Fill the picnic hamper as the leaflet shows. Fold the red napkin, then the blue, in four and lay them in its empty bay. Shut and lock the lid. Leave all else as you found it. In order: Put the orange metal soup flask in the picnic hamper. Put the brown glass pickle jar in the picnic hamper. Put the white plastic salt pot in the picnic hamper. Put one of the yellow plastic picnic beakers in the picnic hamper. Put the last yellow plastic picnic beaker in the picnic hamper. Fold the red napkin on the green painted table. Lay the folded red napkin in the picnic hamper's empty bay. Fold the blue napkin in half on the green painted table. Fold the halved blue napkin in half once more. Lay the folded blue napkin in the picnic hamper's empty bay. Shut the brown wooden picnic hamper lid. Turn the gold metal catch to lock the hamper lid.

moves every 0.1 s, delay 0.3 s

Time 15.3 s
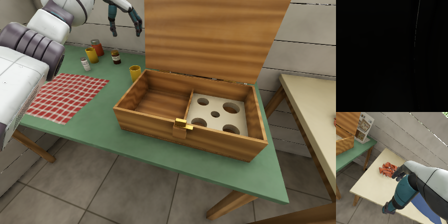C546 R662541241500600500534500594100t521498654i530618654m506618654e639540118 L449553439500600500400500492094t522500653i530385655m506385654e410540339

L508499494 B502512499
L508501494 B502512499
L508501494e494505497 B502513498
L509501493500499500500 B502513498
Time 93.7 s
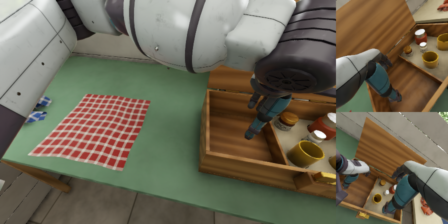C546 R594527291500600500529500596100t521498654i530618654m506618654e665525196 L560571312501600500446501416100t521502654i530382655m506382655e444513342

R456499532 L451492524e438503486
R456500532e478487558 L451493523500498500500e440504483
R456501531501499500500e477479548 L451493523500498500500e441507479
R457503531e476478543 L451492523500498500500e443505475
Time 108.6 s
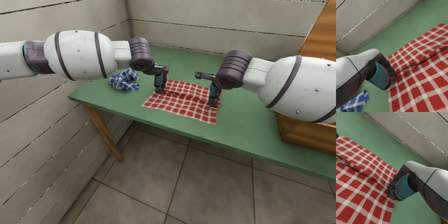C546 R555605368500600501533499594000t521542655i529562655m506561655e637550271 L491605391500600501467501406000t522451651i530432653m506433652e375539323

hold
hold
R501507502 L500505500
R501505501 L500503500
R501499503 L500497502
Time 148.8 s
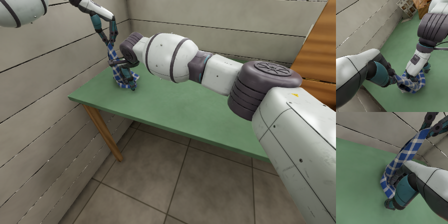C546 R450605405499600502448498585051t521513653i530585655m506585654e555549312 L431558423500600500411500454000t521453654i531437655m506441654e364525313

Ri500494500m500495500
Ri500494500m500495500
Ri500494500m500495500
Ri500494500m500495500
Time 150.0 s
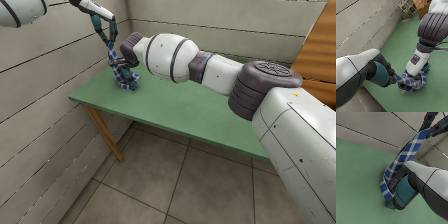C546 R450605405498600502448497585031t521514653i530566655m506566654e555549312 L431558423500600500411500454000t521453654i531437655m506441653e364525313

Rt501520498i500492497m500497498
Rt501521497i499490496m500495498
Rt501515498m500495499
R500504501500500500500t501510499i500497499m500496500
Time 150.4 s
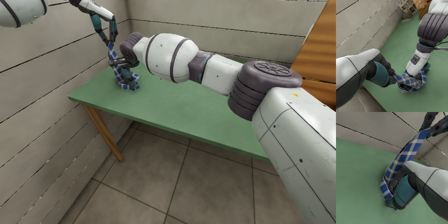C546 R450606405499600502448498585023t521519653i530561654m506563654e555549312 L431558423500600500411500454000t521453654i531437655m506441653e364525313

Rt501508499m500497500
R500502501t501509499
R500499501t501510498
R501490498
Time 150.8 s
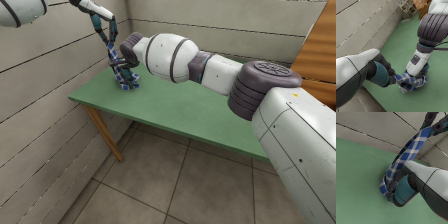C546 R450606405499600501448498585001t522534652i529553651m506558652e555549312 L431558423500600500411500454000t521453654i531437655m506441653e364525313

R504479494t501509498e510486501
R506472490
R507470489
R506470489t501508498
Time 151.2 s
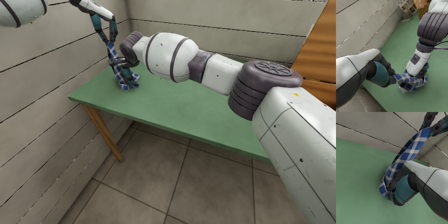C546 R451604405499600501448498585000t522537652i530555652m506556652e556549312 L431558422500600500411500454000t521453654i531437655m506441653e364525312

R507471491
R504481493e506487500
hold
R500499500
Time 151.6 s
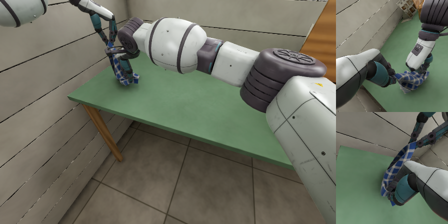C546 R453592400499600502448498585000t521538652i530556652m506556652e561542312 L431558422500600500411500454000t521453654i531437655m506441653e364525312

hold
hold
hold
hold
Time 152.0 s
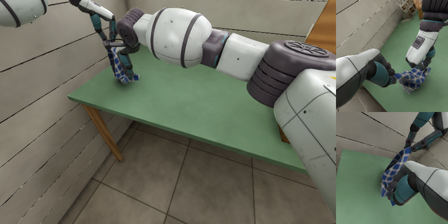C546 R454587399499600502448498585000t521538652i530556652m506556652e563538312 L431558422500600500411500454000t521453654i531437655m506441653e364525312

hold
hold
hold
hold
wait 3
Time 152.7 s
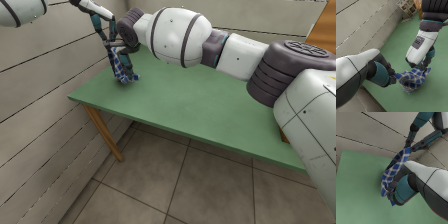C546 R454587399499600502448498585000t521538652i530556652m506556652e563538312 L431558422500600500411500454000t521453654i531437655m506441653e364525312

hold
hold
hold
hold
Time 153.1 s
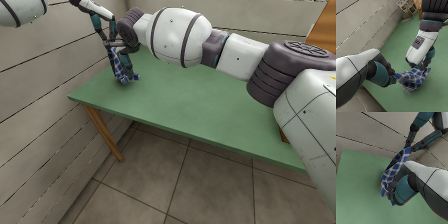C546 R454587399499600502448498585000t521538652i530556653m506556652e563538312 L431558422500600500411500454000t521453654i531437655m506441653e364525312

hold
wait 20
R512484488500498500500 L508493488500497500500
R524468477500497500500 L516487476500495500500
R531458471500496500500e540479491 L520481469500495500500
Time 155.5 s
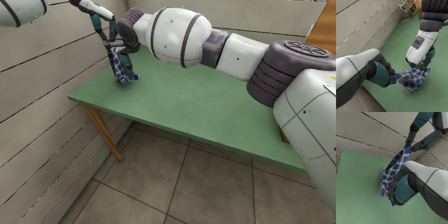C546 R454587399499600502448498585000t521539651i530556653m506556652e563538312 L431558422500600500411500454000t521453654i531437655m506441653e364525312

R530459470499496500500e537478490 L520481469500495500500
R528460472499496500500 L518484471500494500500
R528463472499496499500 L518486472499495500500
R528461472499495499500 L519485472499495499500
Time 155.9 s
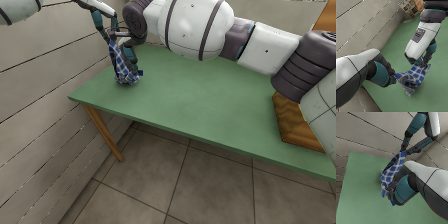C546 R464574390499600502444497583000t521539651i530556653m506556652e575534310 L437553413500600500414500448000t521453654i531437655m506441653e359524308

R530461471498495499500e531482486 L520484471500495499500
R531462470498496500500e532482484 L519485470500495500500
R532466469499496500500e533484482 L519486470499495500500
R533469467499496499500e534486480 L521487469499495500500
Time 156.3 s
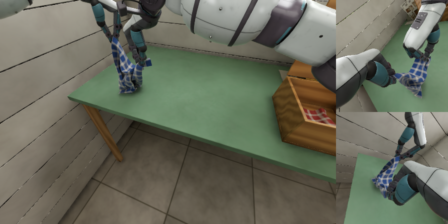C546 R476557377499600502439498579000t521539651i530556653m506556652e590526304 L446546400500600500419500441000t521452654i531437655m506441653e355523303

R535473466498495499500e534490479 L522488468499495500500
R537478464498495500500e535494477 L523488465500495500500
R538481463499496500500e537496474 L524488462500495500500
R539485462499496500500e537499472 L526488460500495500500
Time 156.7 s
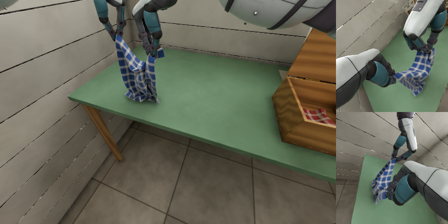C546 R489544363499600502434498575000t521539651i530556653m506556652e604520297 L454540387500600500424500435000t521452654i531437655m506441653e353521300

R539488461498496499500e537500470 L526490460499495500500
R540491461498496499500 L526491461499495500500
R539493461499496500500 L526493461499496500500
R540493461499496500500 L526492461499496500500
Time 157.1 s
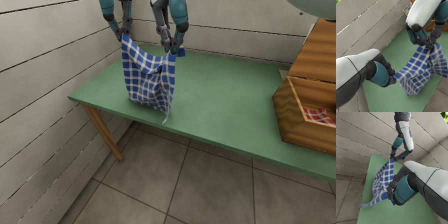C546 R505536347499600502430498571000t521539651i530556653m506556652e620518286 L465535371500600501429500430000t521452654i531437655m506441653e352519299

R540493461498496499500e533502462 L527492460499495500500
R540492461498496499500 L526492460500495500500
R539491461499496500500 L526493460500495500500
R539492461499496500500 L526492461499495500500
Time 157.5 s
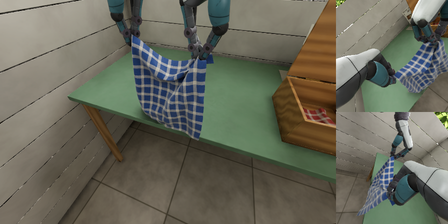C546 R522533331499600502426498567000t521539651i530556653m506556652e636521271 L476532354500600500434500425000t521452654i531437655m506442653e354515300

R540494461498496499500e527504454 L526493461499496500500e522492520
R539499462498496499500e525506451 L526499461499495500500e523493521
R536508464498496500500e523512451 L524508463499495500500
R527525472e518517457 L518523470499496501500
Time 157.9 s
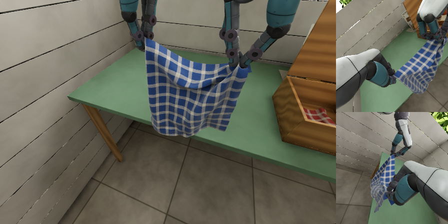C546 R538529314499600502422499563000t521539651i530556653m506556652e649523253 L487528337500600501440501420000t521452654i531437655m506442653e360509305

R517539482 L512538480
R507548492 L505548491
R502550500 L500551499
R502546508e503518491 L502547508e497521504
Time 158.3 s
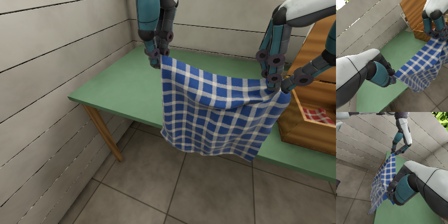C546 R551536300499600501420499560000t521539651i530556653m506556652e659528233 L496535322500600500445500416000t521452654i531437655m506442653e368506313

R505540515e501515495 L506541515e500518504
R509534522 L509534521
R511530527 L510530527
R511528530 L511528531
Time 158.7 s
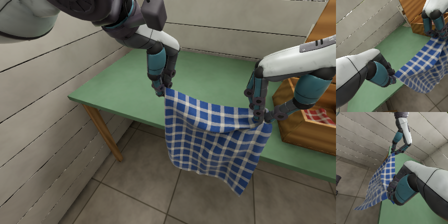C546 R553556301500600499420500560000t521539651i530556653m506556652e662537225 L498555323499600499445499416000t521452654i531437655m506442653e369514315

R512526532 L512526532
R514524536e496511511 L514525536e511511510
R516523540e495510514 L516523541501500499500e513510510
R516522543e494510516 L517522543e515510513
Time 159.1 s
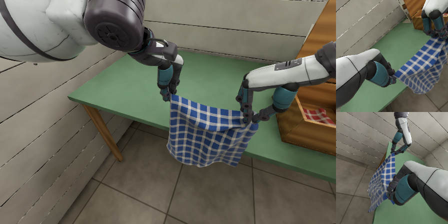C546 R558569313500600499420500560000t521539651i530556653m506556652e661543226 L502568334499600499445499416000t521452654i531437655m506442653e371521318

R517522544e492510519 L516522544e516511513
R516520544e491510520 L517521545e517510513
R516519543e490510521 L517520545e518510513
R517519543e490510521 L517519544e520510512
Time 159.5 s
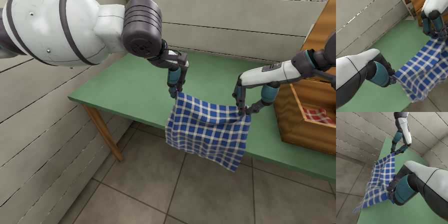C546 R565579330500600499420500560000t521539651i530556653m506556652e658548233 L509578351499600499445499417000t521452654i531437655m506442653e377526323

R517519544e489509522 L517518544e521510512
R516516543e488508523 L516516543e522508511
R516514542e487507523 L516515542e522507511
R516513541501500500500e486506523 L516514542e523508511
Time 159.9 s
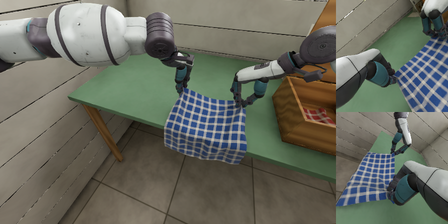C546 R572588348500600499420501560000t521539651i530556653m506556652e654553242 L516587370499600499445499417000t521452654i531437655m506442653e386530329

R515512542e485505524 L516513542e524508511
R515513542e483504526 L516513543e525507511
R515513542e482504526 L516513543e527507510
R516512542e480503527 L517513543e528508510
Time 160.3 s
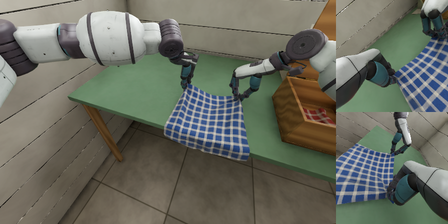C546 R579595366499600499420500559000t521539651i530556653m506556652e648556252 L523594388499600499445498417000t521452654i531437655m506442653e396534334

R515511539e480503526 L515513539e528508508
R509507524 L509507525
hold
R500497500 L500497500
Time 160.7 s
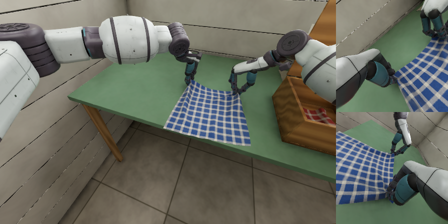C546 R586601384499600499420500560000t521539651i530556653m506556652e640558264 L530600405499600499445498417000t521452654i531437655m506442653e408537339

hold
hold
hold
L500501502
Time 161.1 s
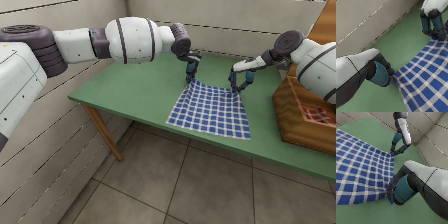C546 R588602388500600499420500560000t521539651i530556653m506556652e637558268 L532601410500600499445499417000t521452654i531437655m506442653e412538340

R500500501
hold
hold
hold
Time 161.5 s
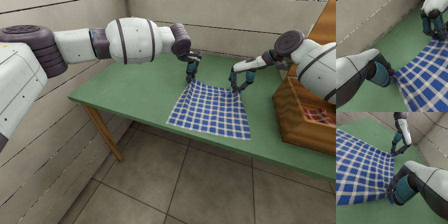C546 R588602388500600500420500560000t521539651i530556653m506556652e637558268 L532601410500600500445500416000t521452654i531437655m506442653e412538340

R500500501t502504499i499500499m500505501 L501500501t501487495i498507497m499498500
Rt501491501i500520504m499523504 Lt500507500i499487502m499481503
R500499501t501476502i500537504m500536504 L500500501t500527500i499465501m499460502
R501500502t500471502i500543501m500537501 L500500501t501537500i500460499m500458500
R501500502t500480501i500528499m501522499 L500500502t500531499i500472498
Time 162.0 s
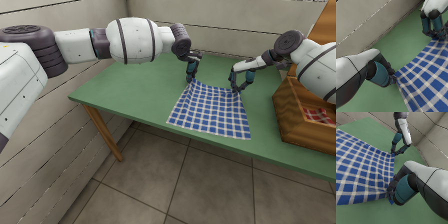C546 R588602388500600500420500560000t521540651i530558653m506559653e637558269 L532601410500600500445500416000t521451654i530436655m506440653e412538340

R500500502i500515498m500516498 Lt500516499i500487498
R500500502i500506499 L501500501
R501500502 L501500501
R502498505
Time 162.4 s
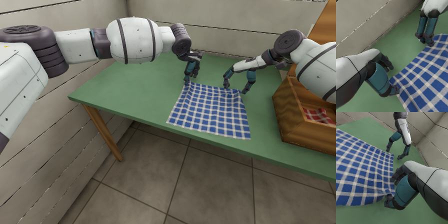C546 R588602389500600500420500560068t521512653i530601655m506598655e636558269 L532601411500600500445500416070t521487654i530397655m506396654e412538340

R504495510 L500500502
R504492513 L501499504
R505488512 L503498507
R503477507 L504496509
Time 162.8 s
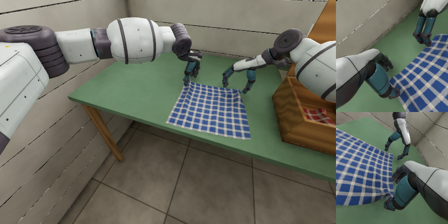C546 R588601391500600500420500560075t521510653i530605654m506606654e635558270 L532601411500600500445500416075t521490653i530394655m506394654e413538340

R501467501e502481501 L505494510
R498467492501505499500 L504488509
R496474483500511499500 L503481507
R494481476500516500500 L501475503e501487500
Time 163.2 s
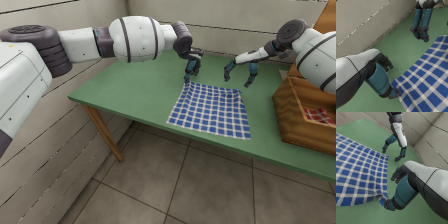C546 R590594395500600500420500560075t521510653i530606654m506606654e632555274 L533600414500600499445499416075t521490653i530394655m506394654e415538341

R493484474500518501500 L499472498e497484499
R493486472500518501500 L494471488e489485497
R492487471500518500500 L489474479500499500500e482487495
R491486471500518500500 L485478472500498500500e477488493
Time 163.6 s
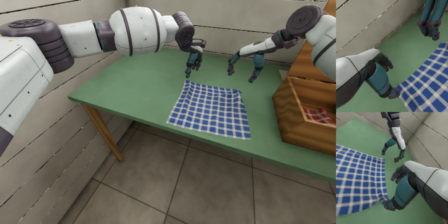C546 R588583387500600500432500573075t521510653i530606654m506606654e639549268 L534591417500600500445500416075t521490653i530394655m506394654e417535341

R491487472500518500500 L484481468500498500500e476488492
R492486472500518500500 L483482467500498500500
R493487472500519500500 L483484466499498501500
R492487472499519500500 L483483466499498501500
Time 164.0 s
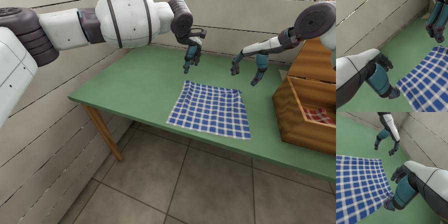C546 R585578375500600500454500589075t521510653i530606654m506606654e648545256 L530581407500600500447501415075t521490653i530394655m506394654e410529339

R492487472499518500500 L484483466499498500500e478491490
R492486472500518500500 L483483466499498500500e478488489
R492487472500518500500 L483483466499498501500
R492486472499518500500 L483482466499498501500
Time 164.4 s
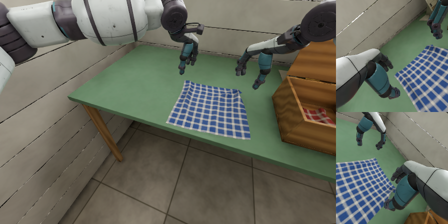C546 R581572363500600500480500598075t521510653i530606654m506606654e652541248 L522573393500600501449501414075t521490653i530394655m506394654e399526335

R492487472499518500500e500487499 L483482467499498500500
R492487472499518500500e500487500 L483483467499498500500
R492487474499517499500e499489503 L484485469499498501500
R495492484499511499500e498491504 L491490480
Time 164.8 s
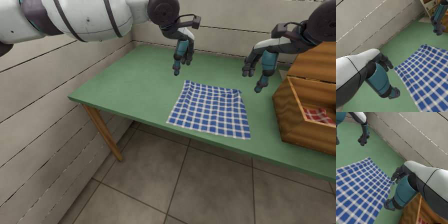C546 R578566351500600501507499600075t521510653i530606654m506606654e654538244 L515566378500600501452501412075t521490653i530394654m506394654e390522330

R498497495e498494503 L497496493
Re499498502
hold
hold
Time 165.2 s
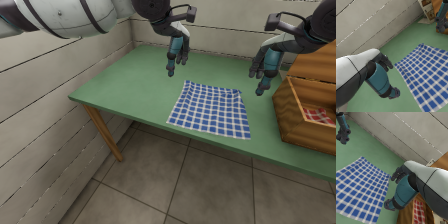C546 R575561342500600501527499596075t521510653i530606654m506606654e655533245 L510561368500600501454501411075t521490653i530394654m506394654e383519326

hold
hold
R500500499 L500499499
R499500498 L500499499
